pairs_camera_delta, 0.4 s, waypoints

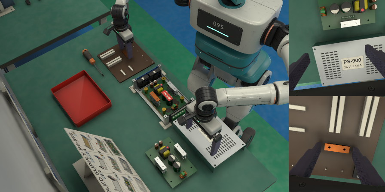R -95 -227 1688, 8 58 81, -55 -66 52, 72. L 209 157 1220, 8 58 81, -56 -65 51, 128. Base. Camera 1267, -8 -58 -81

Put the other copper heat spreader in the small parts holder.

R: position x=+18 y=+13 z=-67 rotation rx=+0.0 ry=+0.1 rz=+0.0 grip=+3 | L: position x=+0 y=+0 z=+0 | base forward=+0 left=+0 turn_left=+0.0
